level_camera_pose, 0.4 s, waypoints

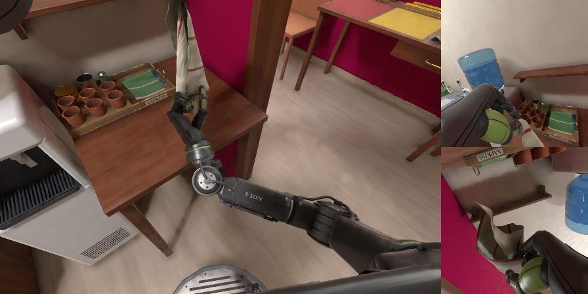R -58 312 420, 33 -62 71, -91 1 42, 0, tips 15 36 123, 16 57 124, 6 44 74, -10 40 66, -21 39 59. L -84 122 449, -29 84 45, 91 39 -14, 0, tips 15 -40 124, 17 -54 125, 6 -45 63, -10 -43 56, -22 -42 51. Base. Head -8 52. Camera 535, 0 79 61, 100 0 0
R486578355533438571409501542000t500500500i500500500m500500500r500500500l500500500 L479530362471584545591539486000t500500500i500500500m500500500r500500500l500500500 B500500500 E500500

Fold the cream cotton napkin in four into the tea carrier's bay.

R485579355535438570410500544000t499500501i500500501r500500501l500500501 Lt501489496i501510496
